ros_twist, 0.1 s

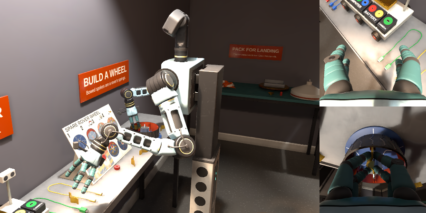R 399 -228 84, -24 -9 -97, 46 -88 -4, 0, tips 19 -9 130, 19 6 130, -19 8 130, -19 -7 130. L 270 582 176, 33 58 -74, 74 -65 -17, 112, tips 19 66 131, 19 -66 131, -19 -66 131, -19 66 131. Base. Camera -326 1339 762, 32 -90 -30, -94 -34 2

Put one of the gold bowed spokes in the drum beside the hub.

right_twist: {linear: {x: -0.001, y: -0.001, z: -0.046}, angular: {x: 0.04, y: -0.04, z: 0.00}}
right_gripper: {position: 0.000}
right_thumb: {thumb_x: 0.000, thumb_y: 0.000, thumb_z: 0.000}
right_index: {index_x: 0.000, index_y: 0.000, index_z: 0.000}
right_middle: {middle_x: 0.000, middle_y: 0.000, middle_z: 0.000}
right_ring: {ring_x: 0.000, ring_y: 0.000, ring_z: 0.000}
left_twist: {linear: {x: 0.000, y: 0.000, z: 0.000}, angular: {x: 0.00, y: 0.00, z: 0.00}}
left_gripper: {position: 0.112}
left_thumb: {thumb_x: 0.000, thumb_y: 0.000, thumb_z: 0.000}
left_index: {index_x: 0.000, index_y: 0.000, index_z: 0.000}
left_middle: {middle_x: 0.000, middle_y: 0.000, middle_z: 0.000}
left_ring: {ring_x: 0.000, ring_y: 0.000, ring_z: 0.000}
cmd_vel: {linear: {x: 0.000, y: 0.000}, angular: {z: 0.00}}
